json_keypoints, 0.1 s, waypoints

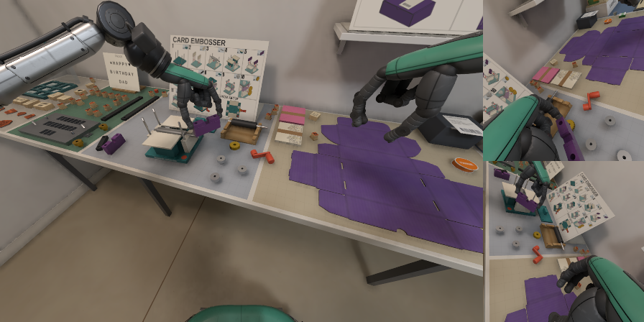R 430 -228 232, 0 0 -100, 87 49 0, 36, tips 15 21 124, 24 72 125, 6 72 125, -10 41 66, -21 39 60. L 569 95 161, -17 -13 -98, -59 81 0, 47, tips 17 -6 124, 14 -91 126, 6 -45 62, -10 -43 56, -22 -42 51. Base. Head 0 32. Camera 198 0 388, 69 0 -72, 0 -100 0
{"right": {"points": [429.6, -228.2, 352.2, 404.9, -241.6, 232.2, 454.2, -214.2, 232.3], "thumb": [15.3, 20.9, 124.2], "index": [23.9, 72.4, 125.1], "middle": [5.9, 72.4, 125.3], "ring": [-9.8, 40.6, 65.8], "little": [-21.0, 39.1, 59.9]}, "left": {"points": [589.2, 110.2, 278.2, 549.0, 122.0, 160.9, 588.4, 68.1, 161.0], "thumb": [16.6, -6.1, 124.4], "index": [13.6, -90.9, 125.6], "middle": [6.4, -44.7, 62.3], "ring": [-10.0, -43.1, 56.2], "little": [-22.0, -42.2, 51.0]}, "base": [0.0, 0.0, 0.000], "head": [-0.001, 0.553]}

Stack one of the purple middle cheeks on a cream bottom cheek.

{"right": {"points": [429.2, -227.8, 352.7, 403.9, -241.8, 232.7, 453.9, -214.1, 232.6], "thumb": [15.4, 21.0, 124.2], "index": [23.8, 72.7, 126.0], "middle": [5.9, 72.4, 125.2], "ring": [-9.9, 40.1, 65.0], "little": [-20.7, 39.2, 60.1]}, "left": {"points": [595.4, 122.4, 282.4, 559.1, 125.3, 165.1, 594.0, 86.5, 164.9], "thumb": [17.4, -31.0, 122.2], "index": [15.7, -66.1, 124.8], "middle": [6.4, -44.7, 62.2], "ring": [-10.1, -42.9, 56.0], "little": [-21.6, -42.3, 51.0]}, "base": [-0.2, -0.6, 0.000], "head": [0.001, 0.553]}
